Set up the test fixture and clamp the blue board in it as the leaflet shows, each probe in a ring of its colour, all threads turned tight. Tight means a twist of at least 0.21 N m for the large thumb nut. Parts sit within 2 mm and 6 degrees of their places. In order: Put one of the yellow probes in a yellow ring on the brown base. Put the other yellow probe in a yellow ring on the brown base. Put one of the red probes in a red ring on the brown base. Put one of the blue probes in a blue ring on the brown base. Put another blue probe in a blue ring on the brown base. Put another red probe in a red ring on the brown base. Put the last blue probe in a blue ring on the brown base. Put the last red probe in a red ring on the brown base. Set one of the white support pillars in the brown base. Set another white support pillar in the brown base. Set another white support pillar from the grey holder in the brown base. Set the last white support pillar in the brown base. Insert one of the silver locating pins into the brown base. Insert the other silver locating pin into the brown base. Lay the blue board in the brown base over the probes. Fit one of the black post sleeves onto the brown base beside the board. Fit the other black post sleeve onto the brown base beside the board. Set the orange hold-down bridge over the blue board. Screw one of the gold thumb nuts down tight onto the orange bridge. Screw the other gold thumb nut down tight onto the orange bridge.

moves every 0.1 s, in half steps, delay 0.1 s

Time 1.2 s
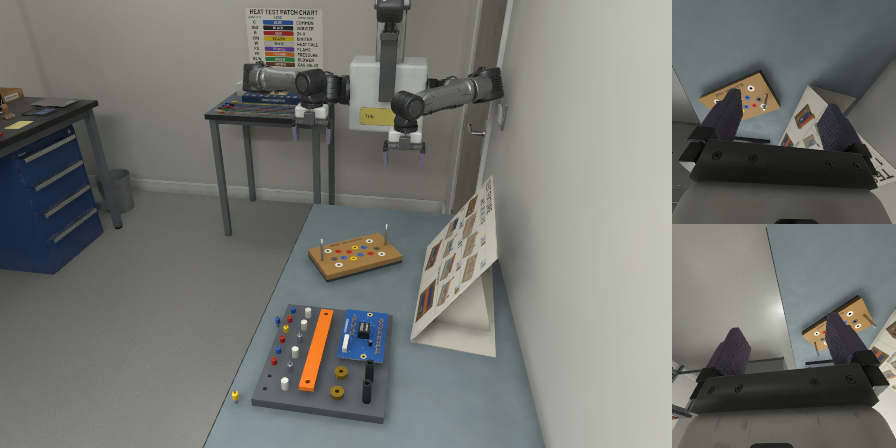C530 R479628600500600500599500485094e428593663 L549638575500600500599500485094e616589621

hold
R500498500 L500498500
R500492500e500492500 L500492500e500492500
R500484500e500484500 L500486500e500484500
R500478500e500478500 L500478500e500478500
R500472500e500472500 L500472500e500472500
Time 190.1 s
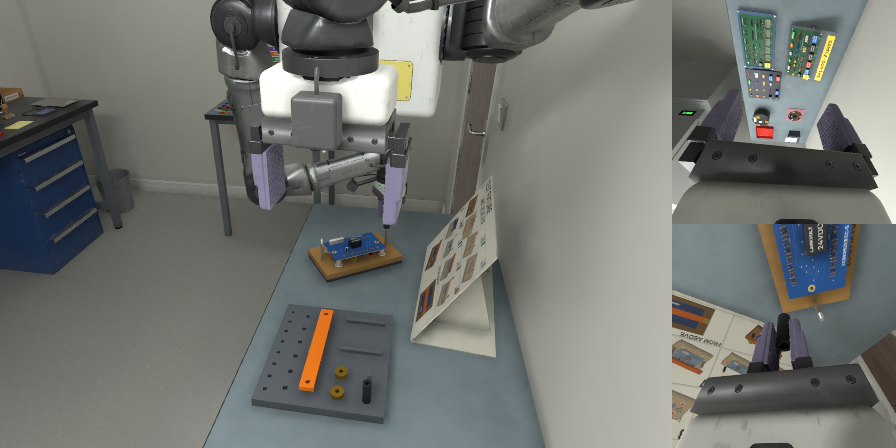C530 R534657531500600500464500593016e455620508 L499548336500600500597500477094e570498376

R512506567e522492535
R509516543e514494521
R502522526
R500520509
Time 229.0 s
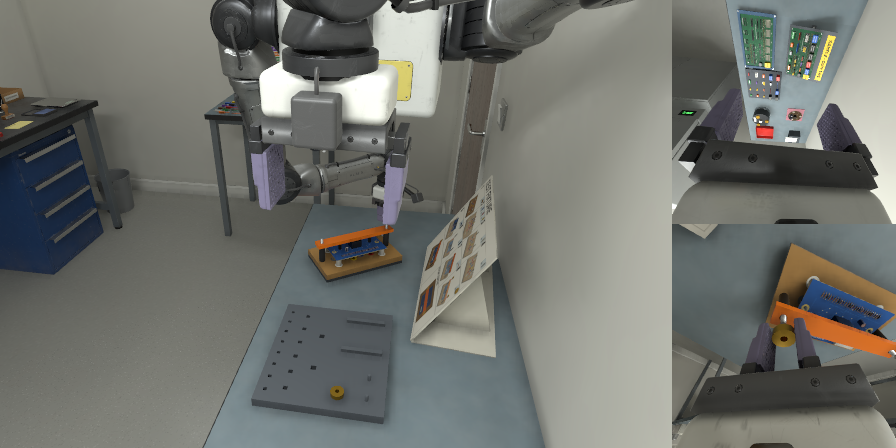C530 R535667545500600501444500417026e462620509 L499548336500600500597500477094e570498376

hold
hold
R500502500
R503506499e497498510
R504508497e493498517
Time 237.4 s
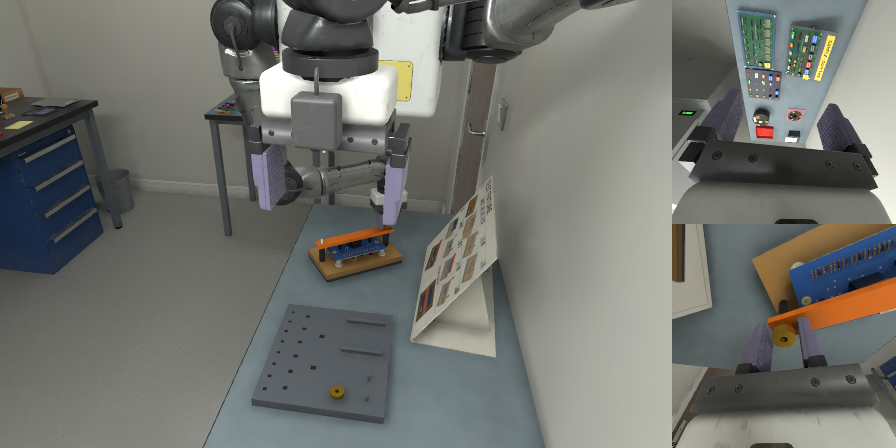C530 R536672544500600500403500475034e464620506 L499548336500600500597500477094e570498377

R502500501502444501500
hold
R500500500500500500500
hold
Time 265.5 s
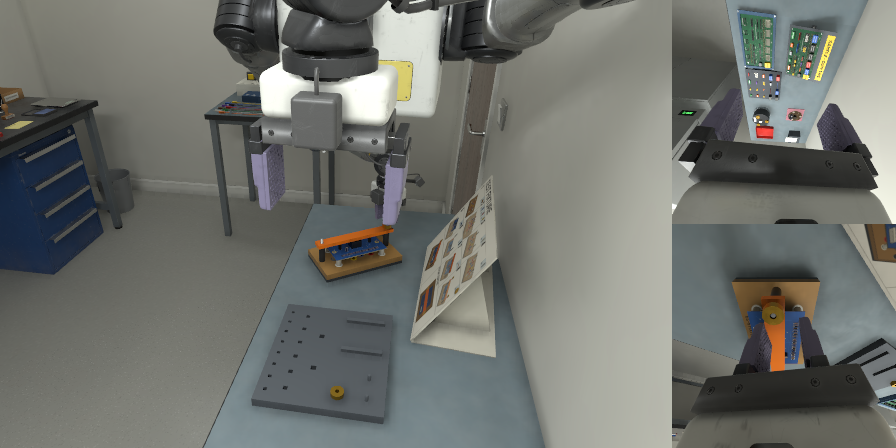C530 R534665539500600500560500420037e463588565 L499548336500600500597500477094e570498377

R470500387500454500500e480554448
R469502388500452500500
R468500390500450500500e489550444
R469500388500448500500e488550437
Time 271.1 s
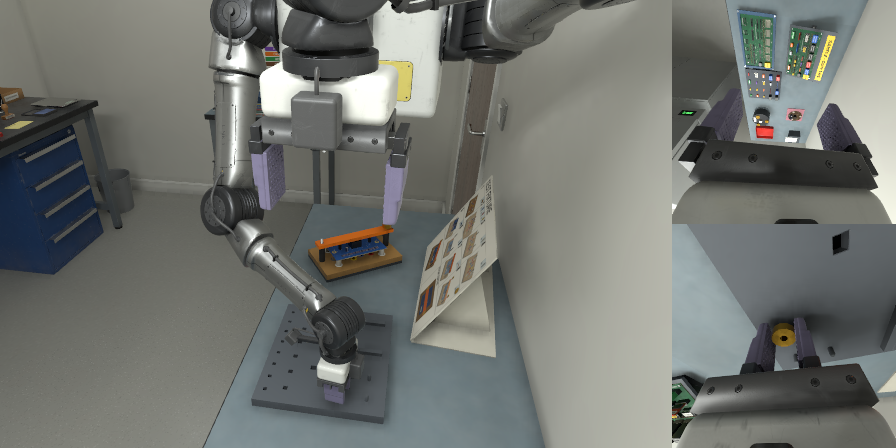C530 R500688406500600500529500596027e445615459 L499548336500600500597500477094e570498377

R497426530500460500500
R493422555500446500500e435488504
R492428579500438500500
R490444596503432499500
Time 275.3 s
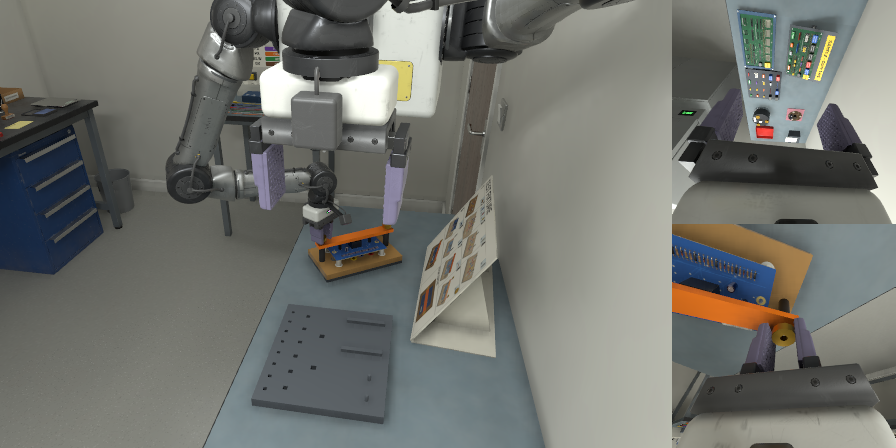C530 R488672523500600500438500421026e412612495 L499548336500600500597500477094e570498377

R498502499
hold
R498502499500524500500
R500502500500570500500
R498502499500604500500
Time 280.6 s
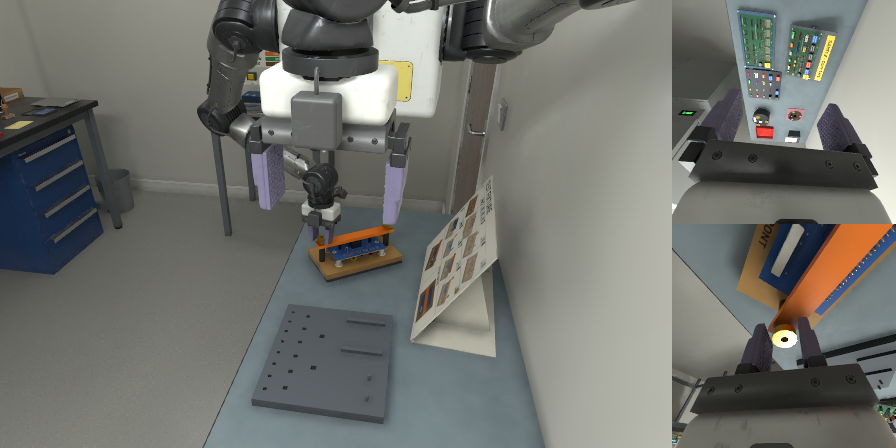C530 R488673523500600499596499471034e420592553 L499548336500600500597500477094e570498377

R500500500500376500500e466532437
R500500500500378500500
R500502500500378500500
R502500501502378501500e480528431
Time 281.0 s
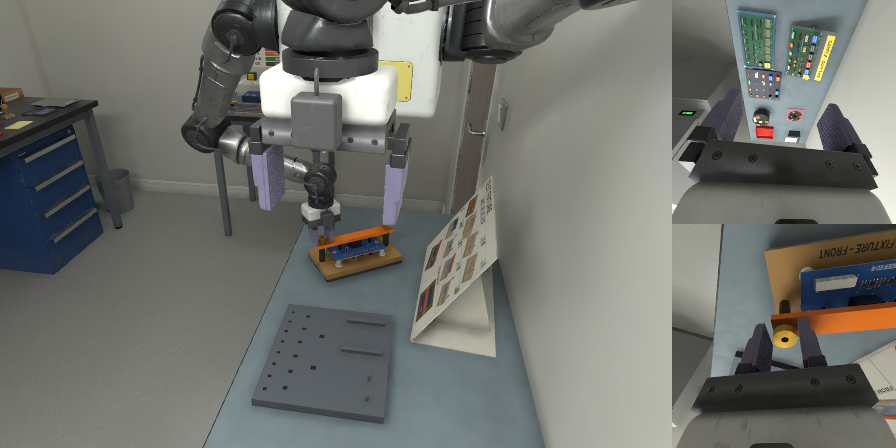C530 R488673523500600499583500556034e413599540 L499548336500600500597500477094e570498377

R500500500500378500500
R499500497500378500500
R500500500500378500500
R503500499502376501500e497526424
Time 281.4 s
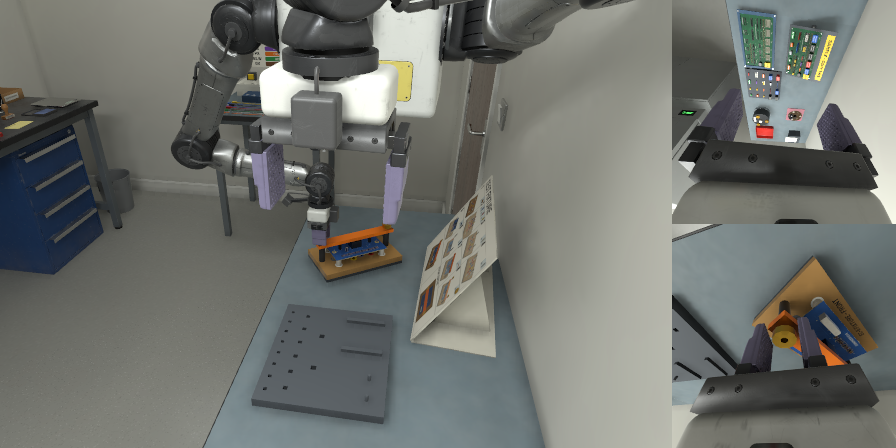C530 R488673523500600499508501600034e409604525 L499548336500600500597500477094e570498377

R501500498502378501500
R501502498500378500500
R499500502500378500500e509520419
R500500500500378500500
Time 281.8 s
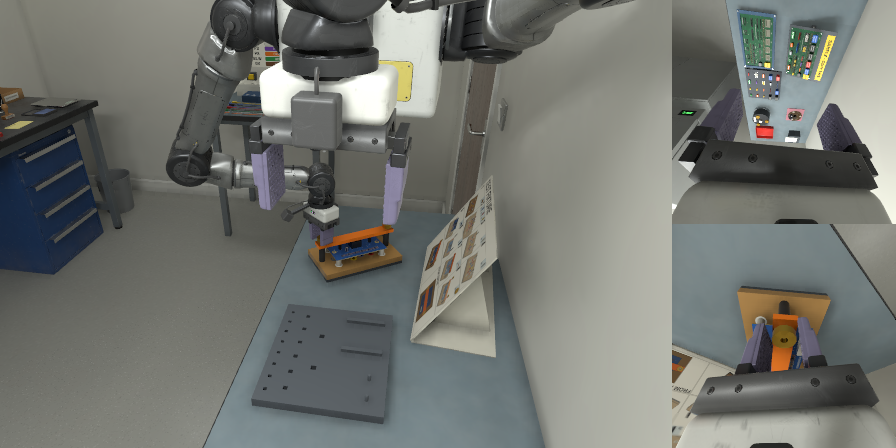C530 R488673523500600500427500569034e409609510 L499548336500600500597500477094e570498377

R501500498500378500500
R502500501502378501500
R500500500502380501500e525512436
R498500499500382500500e510504473
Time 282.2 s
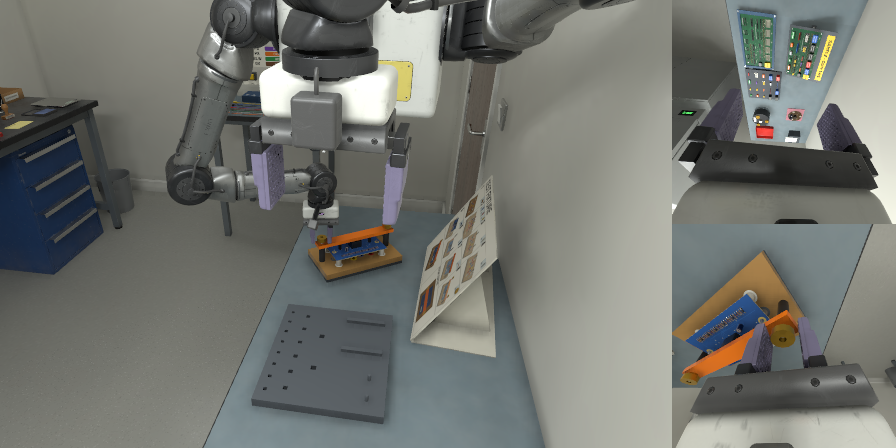C530 R488673523500600500401500486034e414613492 L499548336500600500597500477094e570498377

R499500502500408500500e500500500
R501500503500454500500
R501500498500488500500
R500500500
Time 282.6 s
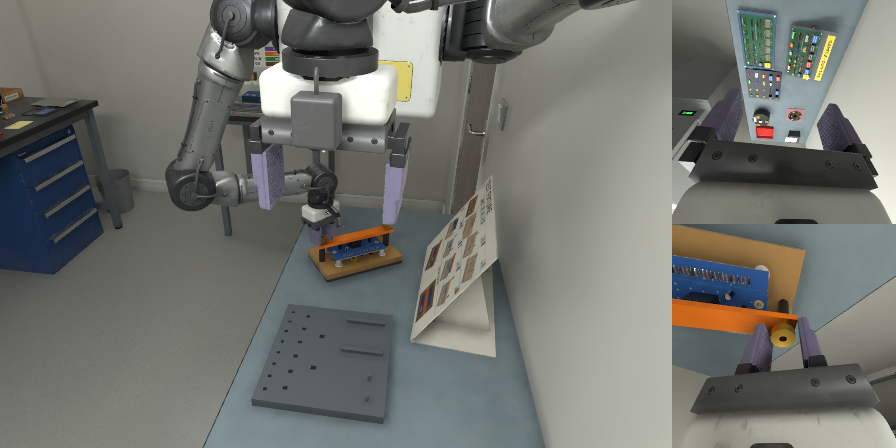C530 R488673523500600500428500430034e415613489 L499548336500600500597500477094e570498377

R500500500
R502500501500502500482
R500500500
hold
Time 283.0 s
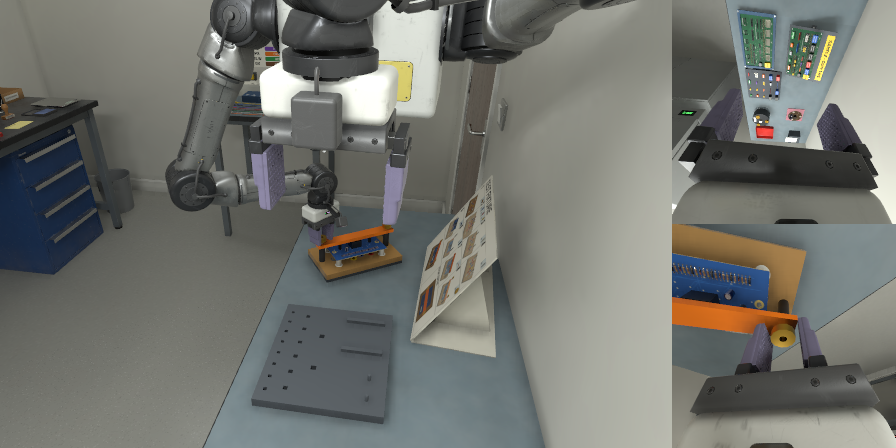C530 R488673523500600500429500430034e415613488 L499548336500600500597500477094e570498377

hold
hold
hold
R498500499500526500500
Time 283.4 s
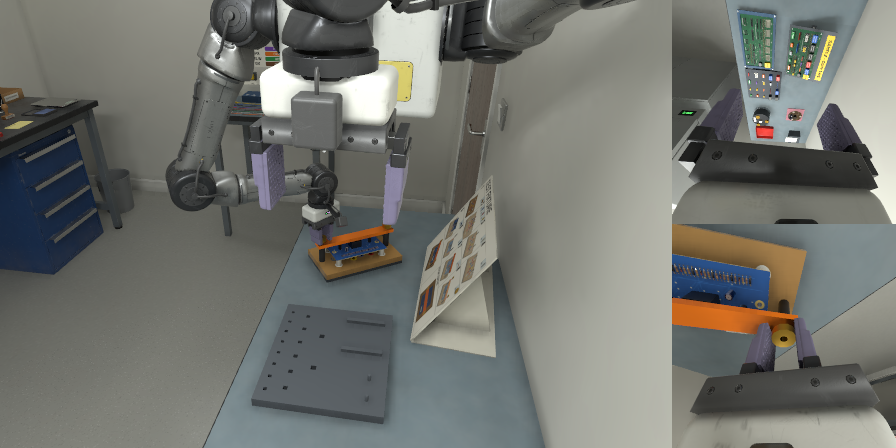C530 R488673523500600500428500430027e415613489 L499548336500600500597500477094e570498377

R500500500500574500500
R498500499500610500500
R498500499500622500500
R498500499500622500500
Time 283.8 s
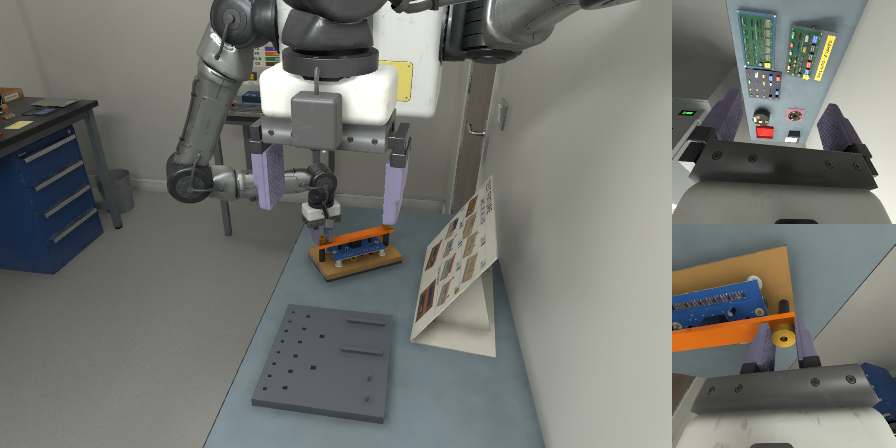C530 R488673523500600500405500468027e412612499 L499548336500600500597500477094e570498377

R498500499500624500500
R498500499500624500500
R498500499500624500500
R496500498500624500500e502476569
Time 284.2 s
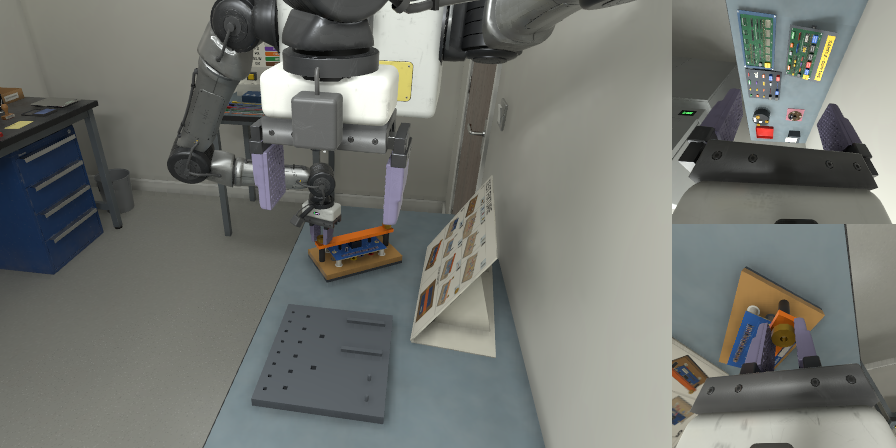C530 R489673523500600500416500554027e409607517 L499548336500600500597500477094e570498377

R496500498500624500500
R496500498500624500500
R496500500500624500500
R496500500500624500500e518474564
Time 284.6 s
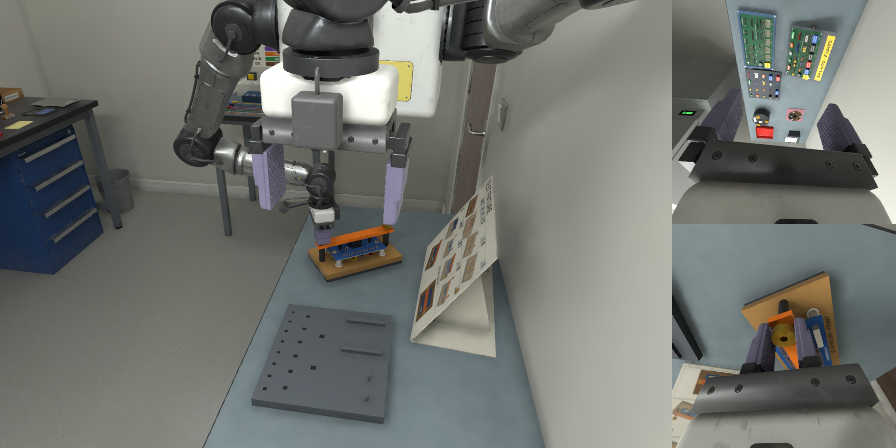C530 R489673523500600500489500599027e411602531 L499548336500600500597500477094e570498377

R496500500500624500500
R497500501500624500500
R497500501502624501500
R497500501502624501500e536468560
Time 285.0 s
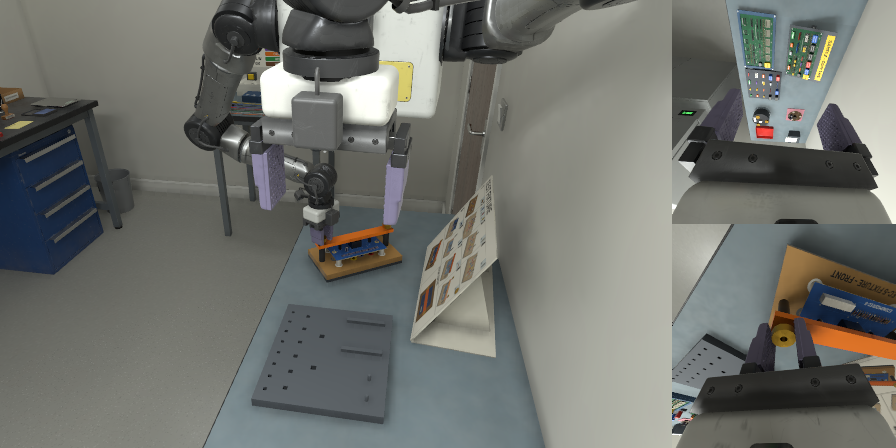C530 R489673523501600499571500570027e415596545 L499548336500600500597500477094e570498377

R497500501500624500500
R497500501500622500500
R499500502500624500500e555462559
R499500502501624498500
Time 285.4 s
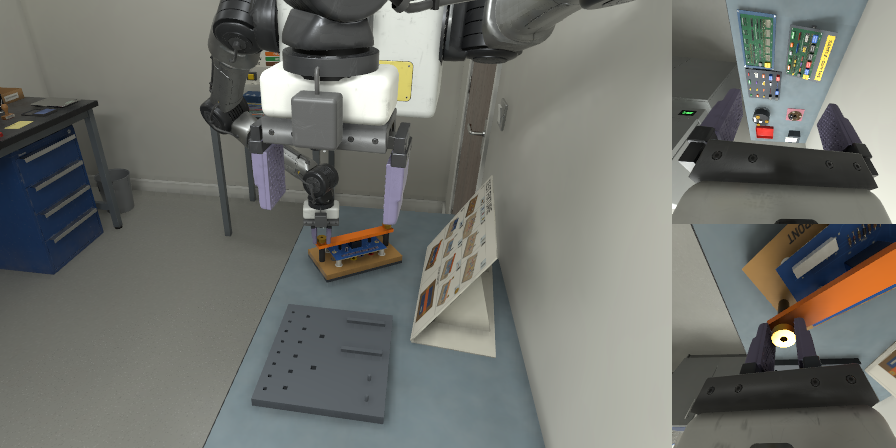C530 R488673523500600499599500489027e424589558 L499548336500600500597500477094e570498377

R499500502501624498500
R499500502500624500500e581456552
R500500500500624500500
R499500502501596498500
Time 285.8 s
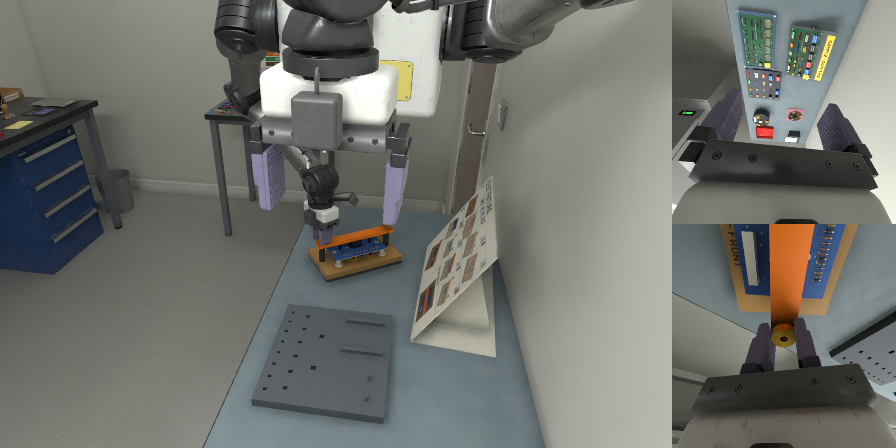C530 R488673523500600499563499422027e439581569 L499548336500600500597500477094e570498376

R500500500500550500500
hold
hold
R500500500500498500510
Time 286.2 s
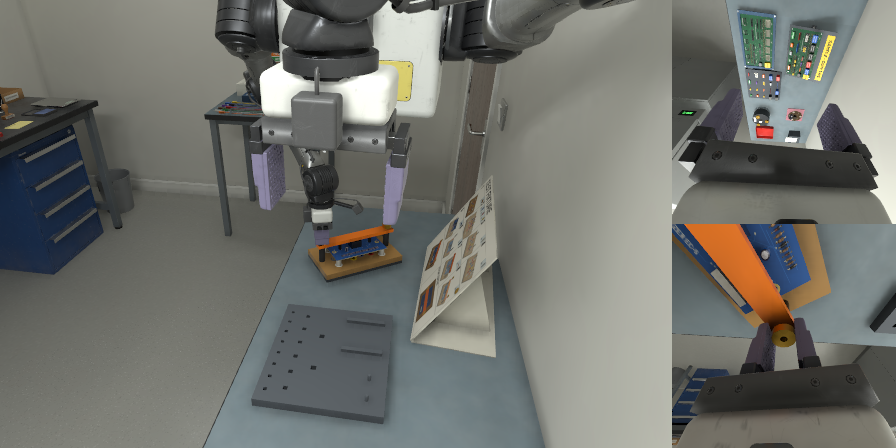C530 R488673523500600499512499401027e449576574 L499548336500600500597500477094e570498377

R500500500500500500507
hold
hold
hold
hold
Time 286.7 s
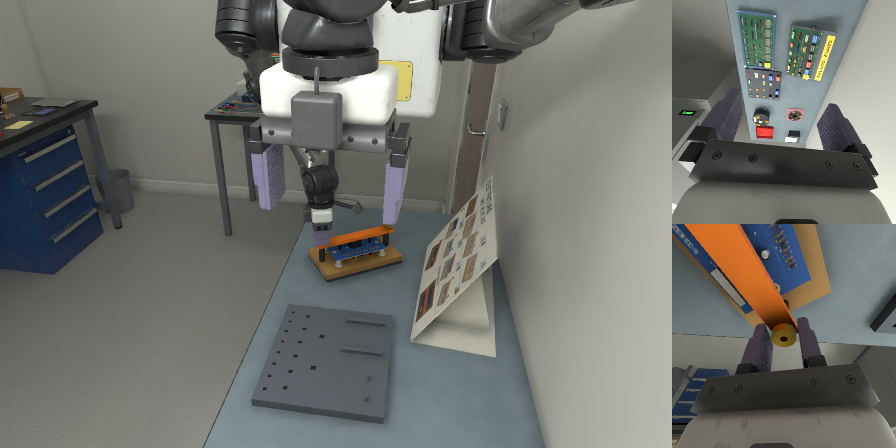C530 R488673523500600499512499401034e449576574 L499548336500600500597500477094e570498377

R500500500500490500500e480510494
R500500500500450500500e441530475
R498500499500406500500
R498500499500382500500e411546450
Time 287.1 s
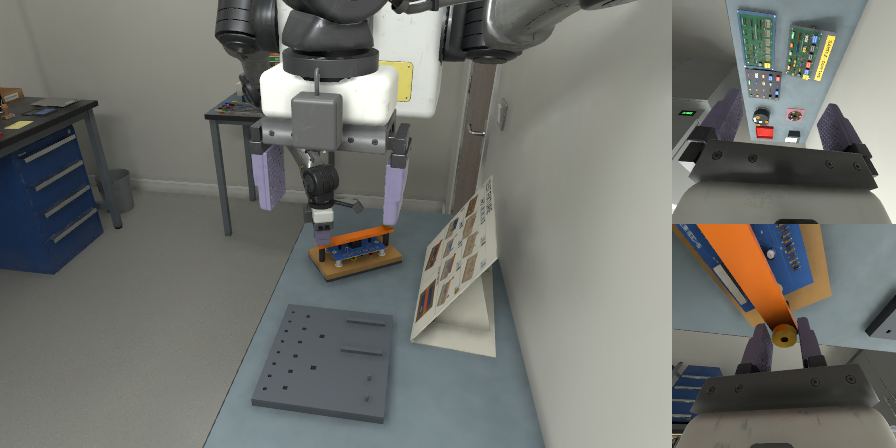C530 R488673523500600499526499403034e444578572 L499548336500600500597500477094e570498377

R500500500500376500500
R500500500500378500500
R500500500502378501500e437540439
R500502500502378501500
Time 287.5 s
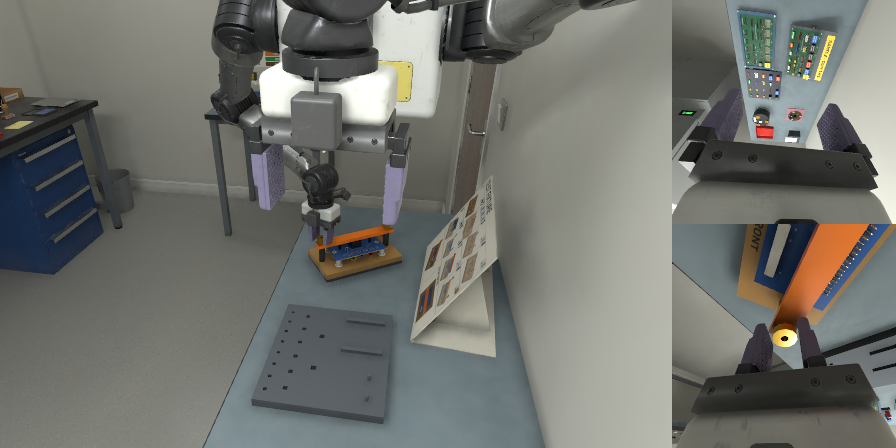C530 R488673523500600499591500458034e427587561 L499548336500600500597500477094e570498377

R498502499500378500500
R502500501501378498500
R500500500500378500500e462532435
R500500500500380500500
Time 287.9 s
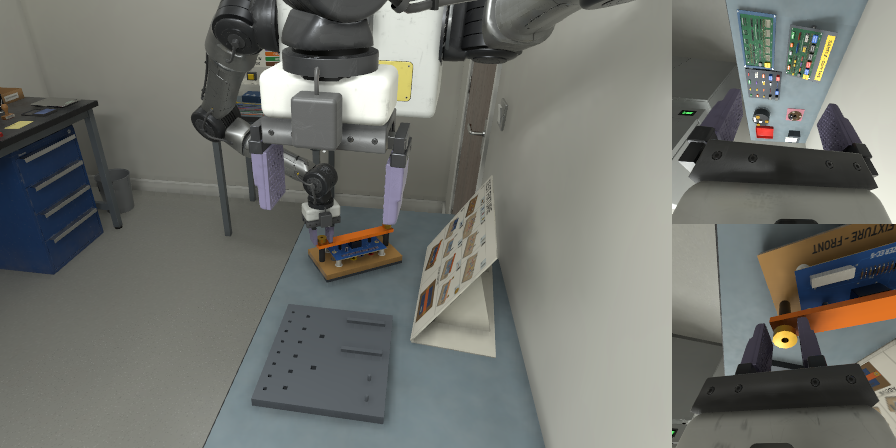C530 R488673523500600500589500545034e417595548 L499548336500600500597500477094e570498377

R500500500500378500500
R500500500500378500500
R501500498500378500500e481530429
R501500498500378500500
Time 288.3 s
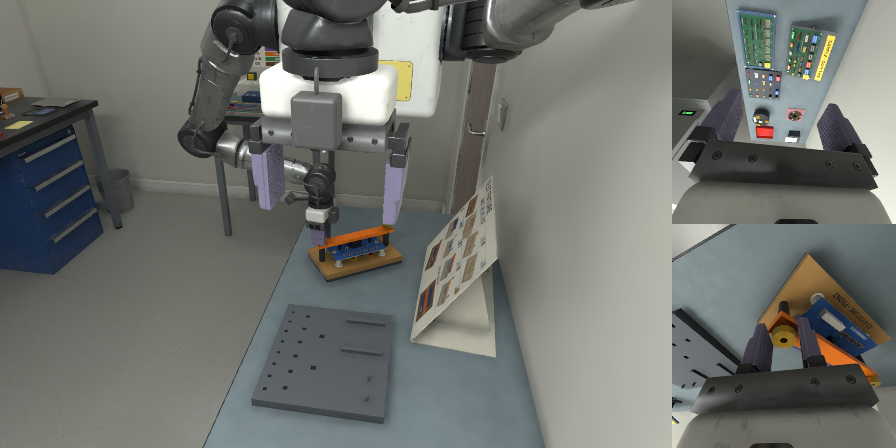C530 R488673523500600499521501598034e411600535 L499548336500600500597500477094e570498377

R501500498502378501500
R502500501502378501500
R500502500500378500500
R500502500500378500500e502522420
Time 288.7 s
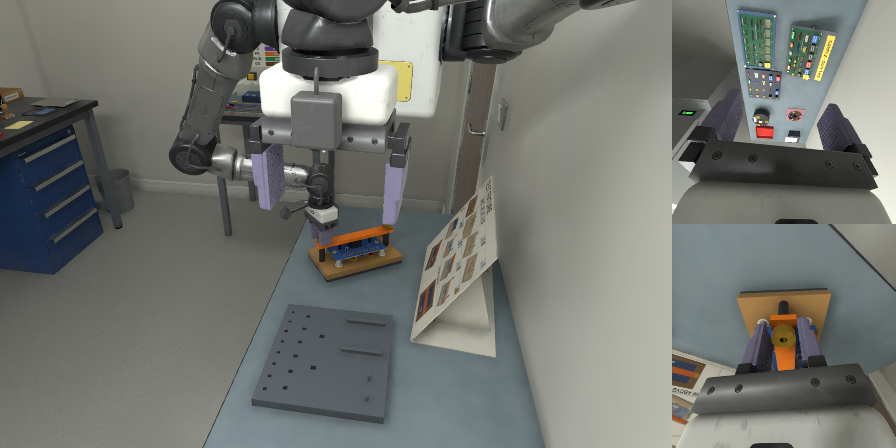C530 R488673523500600500446500584034e409606520 L499548336500600500597500477094e570498377

R500500500500376500500
R501500498500376500500
R500500500500378500500
R500500500500378500500
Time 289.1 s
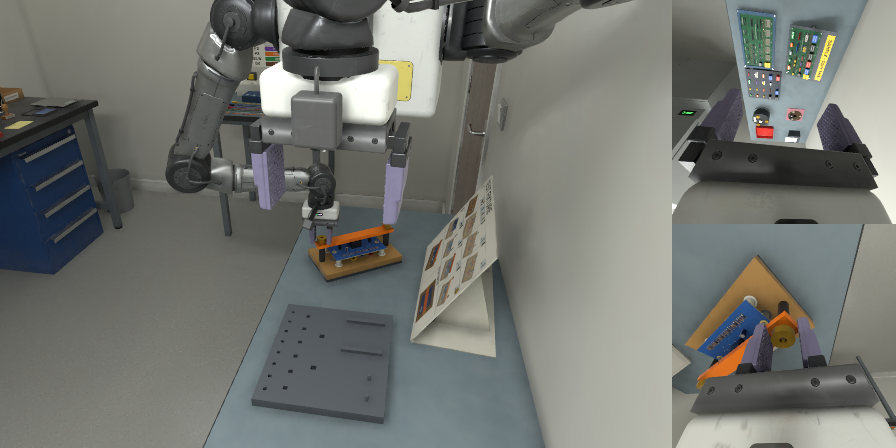C530 R488673523500600500400500499034e410610503 L499548336500600500597500477094e570498376

R500500500500388500500e532516410
R500500500502428501500
R501500498502472501500
hold
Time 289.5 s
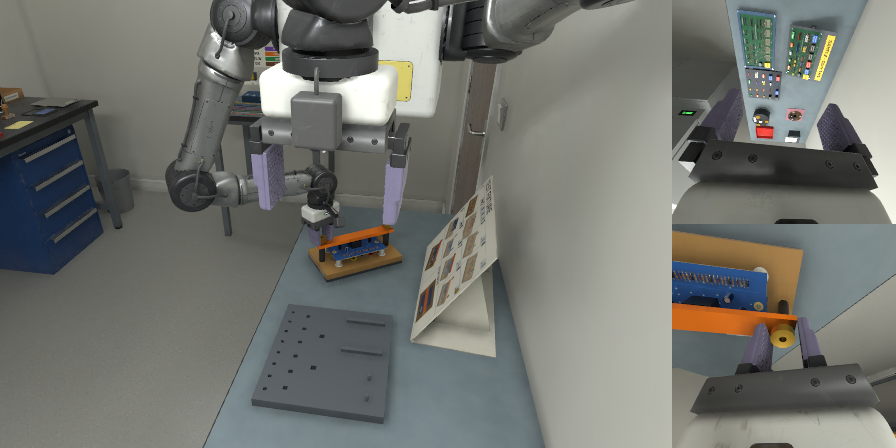C530 R488673523500600499427500431034e416613487 L499548336500600500597500477094e570498377

hold
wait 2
R500500500500500500482
R500500500
hold
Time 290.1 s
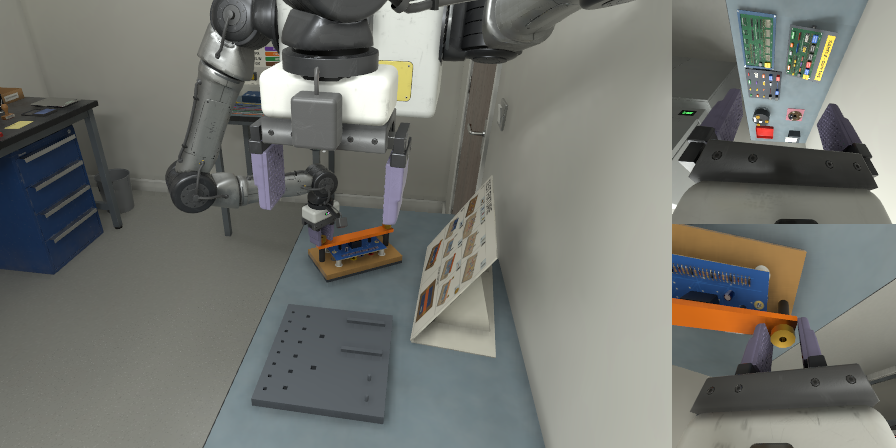C530 R488673523500600500429500430034e416614486 L499548336500600500597500477094e570498377

hold
hold
hold
R498500499500528500500
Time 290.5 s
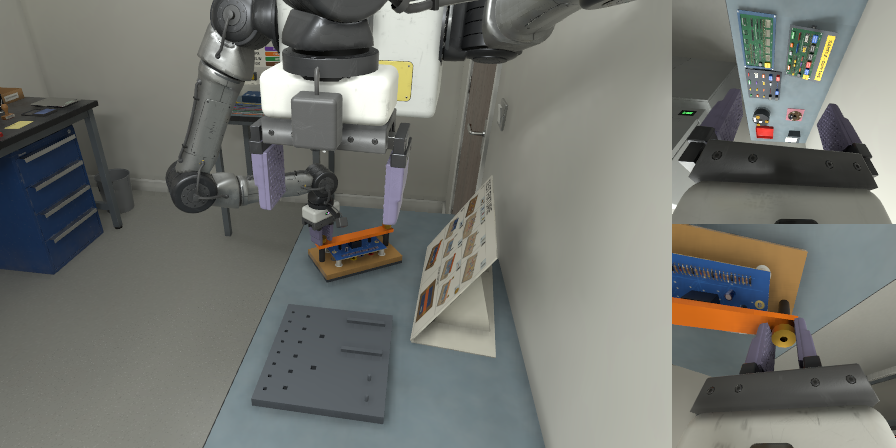C530 R488673523500600500429500430027e416614487 L499548336500600500597500477094e570498377

R500500500500576500500
R498500499500610500500
R498500499500620500500
R498500499500622500500
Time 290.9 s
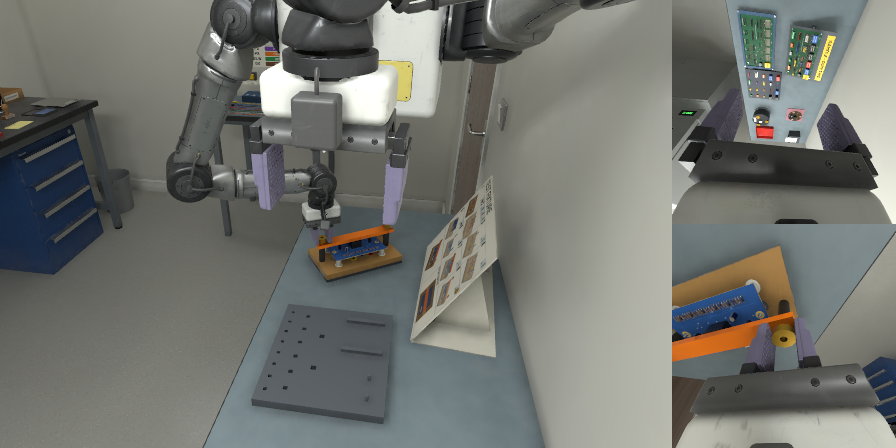C530 R488673523501600500402501479027e412612497 L499548336500600500597500477094e570498377

R498500499500624500500
R498500499500624500500
R498500499500624500500e497478573
R496500498500624500500
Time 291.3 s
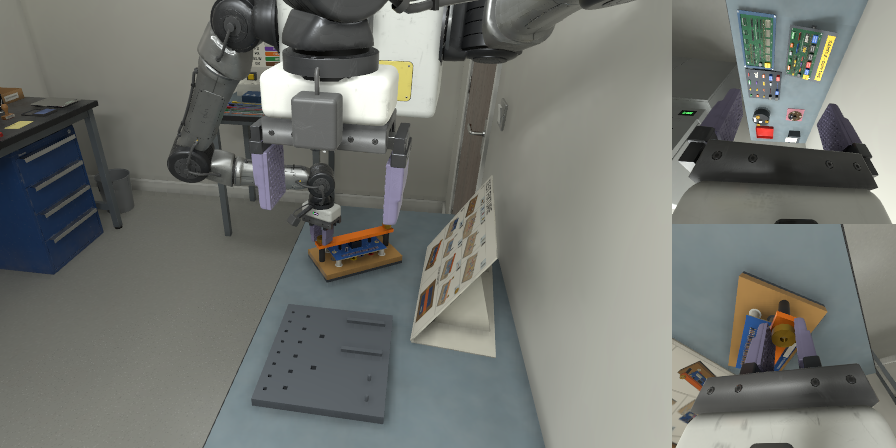C530 R489673523500600500422501563027e409608515 L499548336500600500597500477094e570498377

R496500498500624500500
R496500498500624500500
R496500500500622500500
R496500500500624500500e516474563
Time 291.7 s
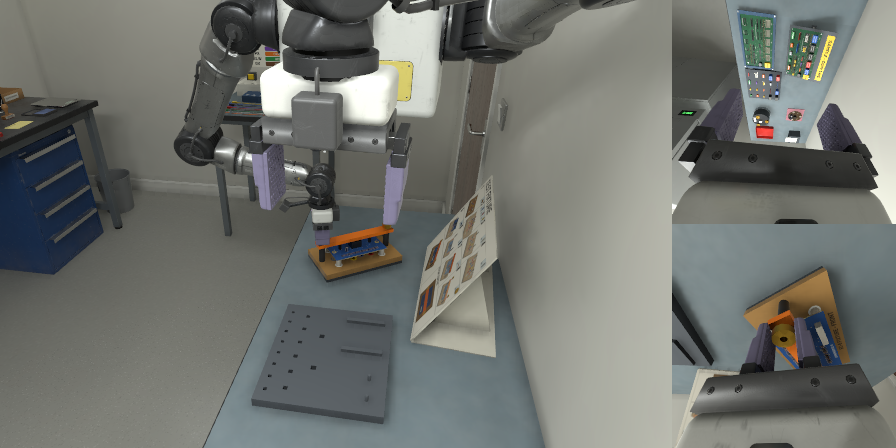C530 R489673523500600500489500599027e411603530 L499548336500600500597500477094e570498377

R497500501502624501500
R497500501502622501500
R497500501500624500500
R497500501500624500500e533468561
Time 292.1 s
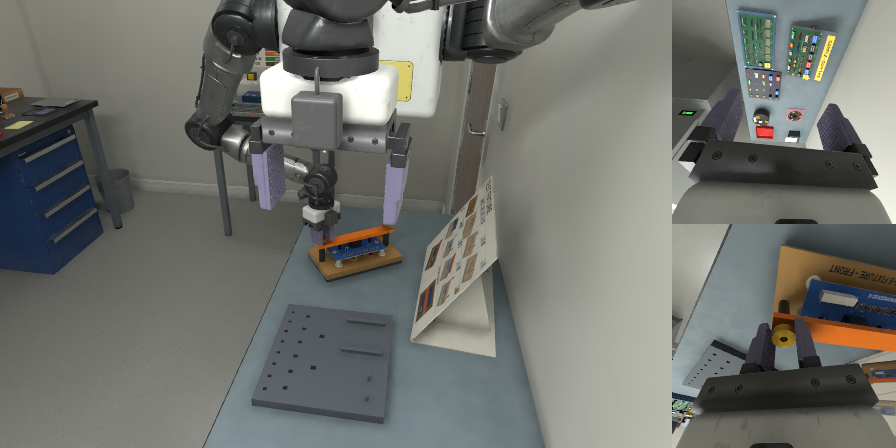C530 R489673523500600500578500562027e415597544 L499548336500600500597500477094e570498377

R497500501501624498500
R497500501501624498500
R499500502500622500500e552464559
R499500502500624500500
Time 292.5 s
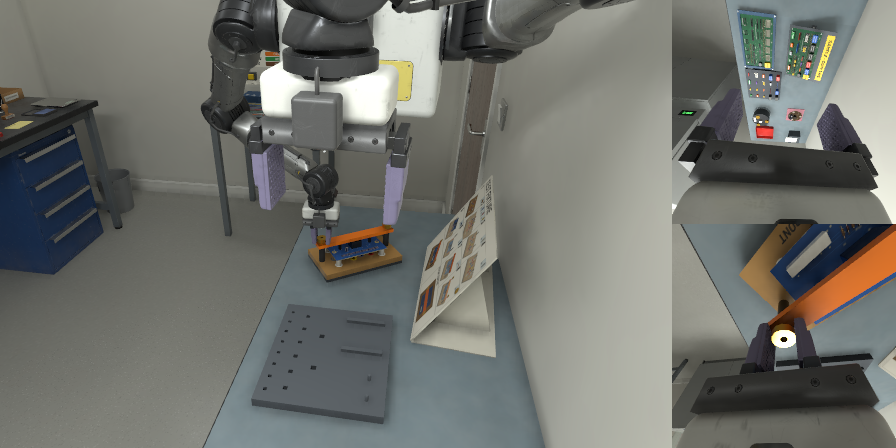C530 R488673523500600499599500489027e423590557 L499548336500600500597500477094e570498376

R499500502501624498500
R499500502501624498500e577458552
R500500500500624500500
R499500502502596501500
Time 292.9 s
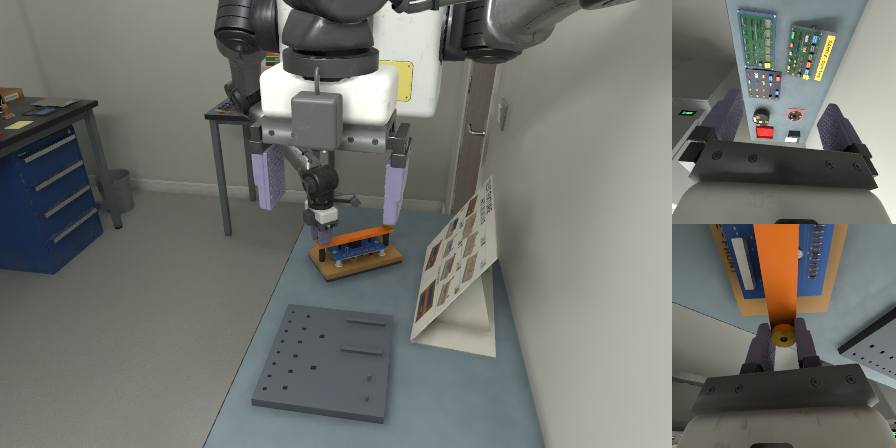C530 R488673523500600499553499415027e437582568 L499548336500600500597500477094e570498377

R500500500502548501500
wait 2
R500500500500500500510
R500500500500500500507
hold
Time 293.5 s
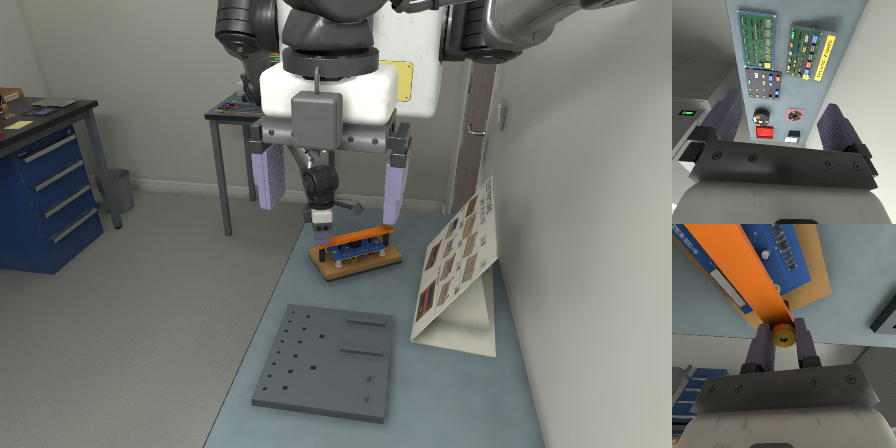C530 R488673523500600499512499401027e447577573 L499548336500600500597500477094e570498377

hold
R500500500500492500500e478510490
R501500498500450500500e429536467
R498500499500404500500
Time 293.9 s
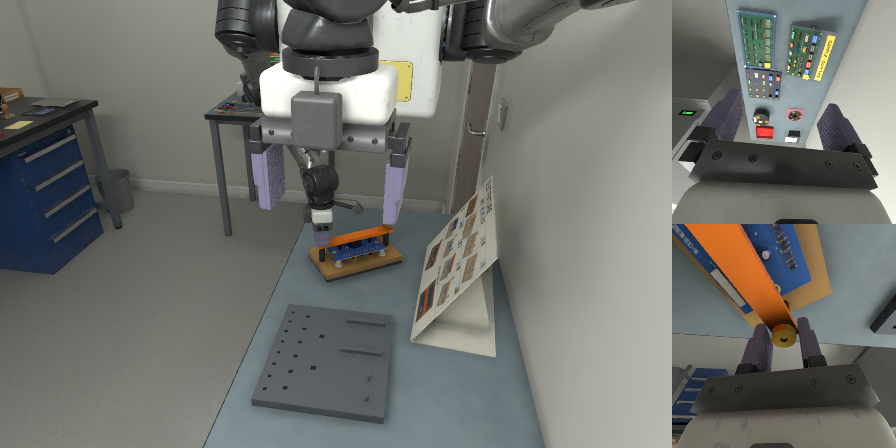C530 R488673523500600500514500401034e446577573 L499548336500600500597500477094e570498377

R497500501500382500500e412548444
R501500503500378500500
R498502499500378500500
R500500500502378501500
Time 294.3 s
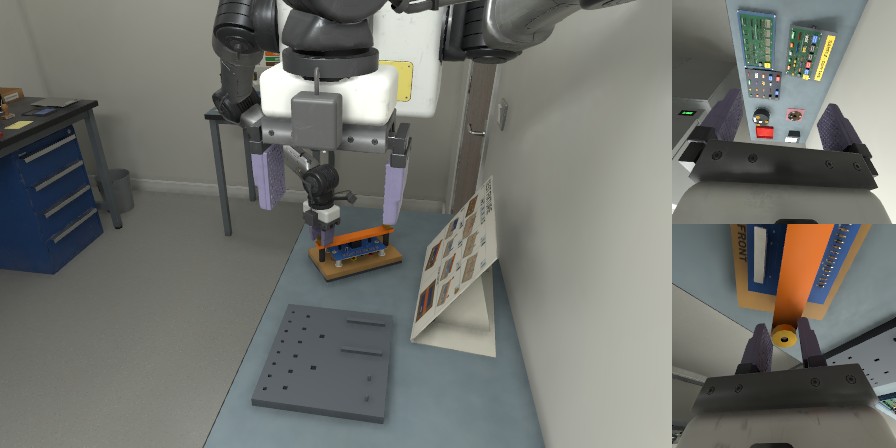C530 R488673523500600499579500439034e428587562 L499548336500600500597500477094e570498377

R500500500502380501500
R500500500500382500500
R500500500500382500500
R500500500500380500500
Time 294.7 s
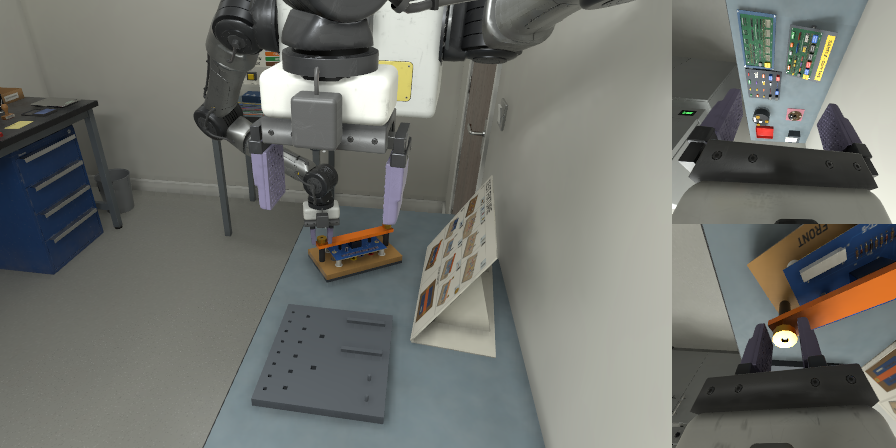C530 R488673523500600499597500523034e418594550 L499548336500600500597500477094e570498377

R501500498500378500500
R501500498502378501500e473530431
R500500500502378501500
R498502499500378500500
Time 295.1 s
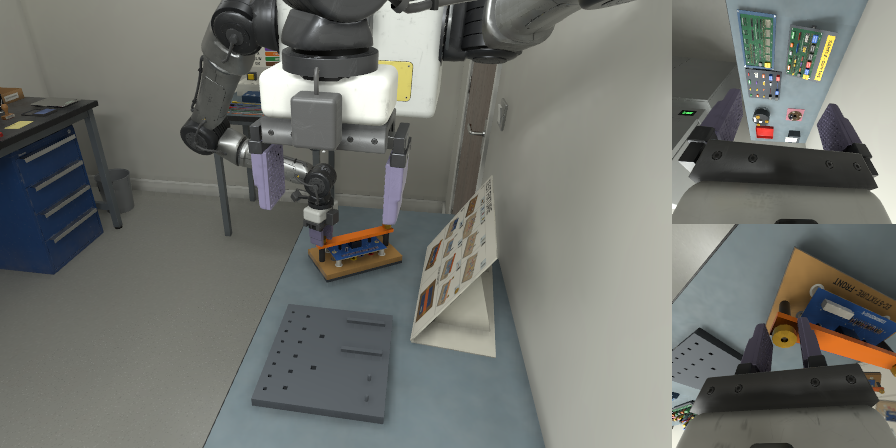C530 R488673523500600499554501584034e413600537 L499548336500600500597500477094e570498377

R499502502500378500500
R502500501500378500500e489526426
R503500499502378501500
R501500498502376501500
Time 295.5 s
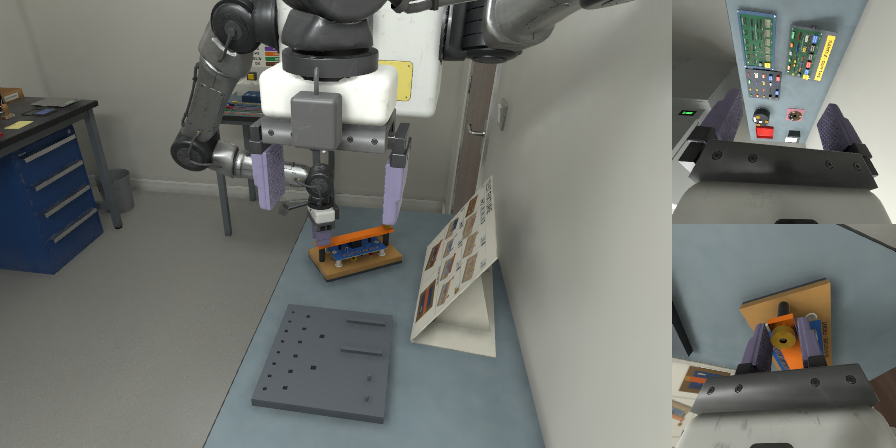C530 R488673523500600499458501591034e409605523 L499548336500600500597500477094e570498377

R500500500500378500500
R500500500500378500500
R500500500500378500500e513522412
R503500499500378500500
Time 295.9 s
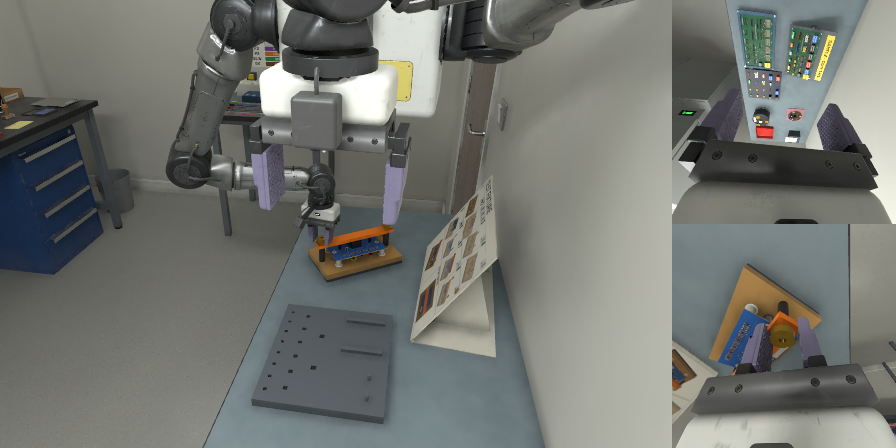C530 R488673523500600499403500524034e410610507 L499548336500600500597500477094e570498377

R499500497500380500500
R500500500502384501500e526512425
R500500500502420501500
R502500501502468501500
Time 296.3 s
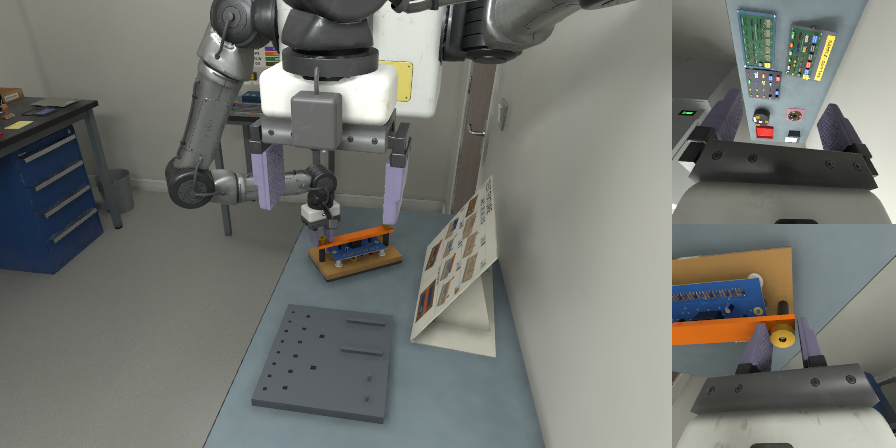C530 R488673523500600499419500441034e415613489 L499548336500600500597500477094e570498377

R499500502
R500500500500500500500
R500500500500500500482
hold
hold
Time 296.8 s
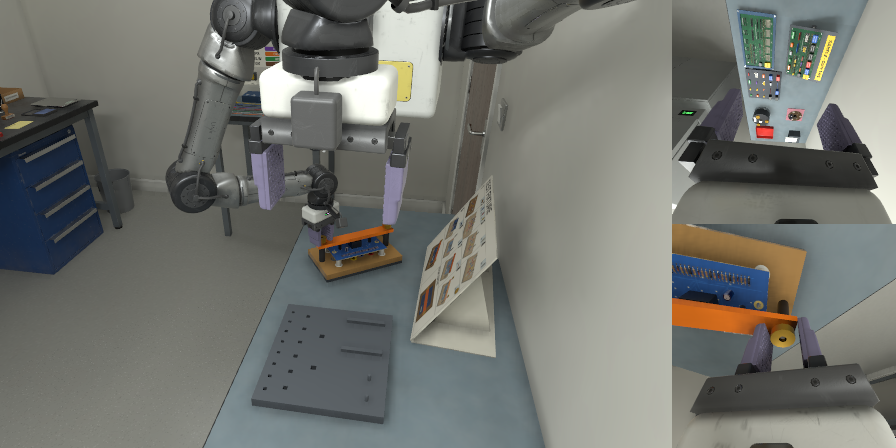C530 R488673523500600500429500430034e416614487 L499548336500600500597500477094e570498377

hold
hold
hold
R499500497498504499500
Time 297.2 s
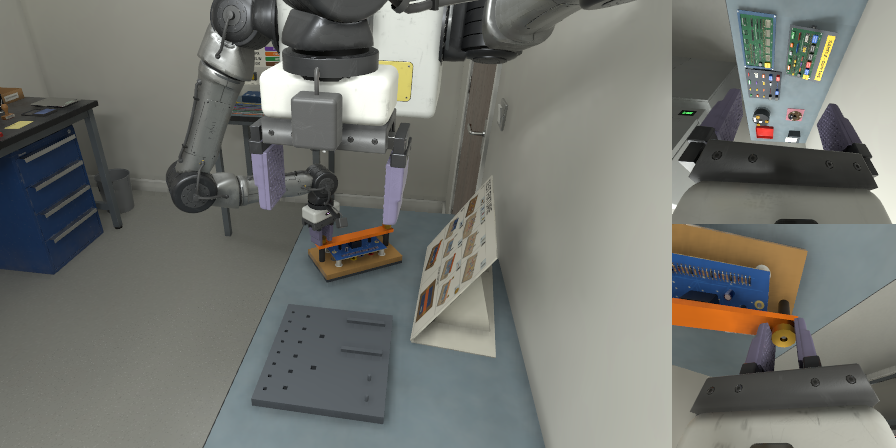C530 R488673523500600500429500430027e416614487 L499548336500600500597500477094e570498377

R501500498500542500500
R501500498500588500500
R501500498500616500500
R499500497500622500500
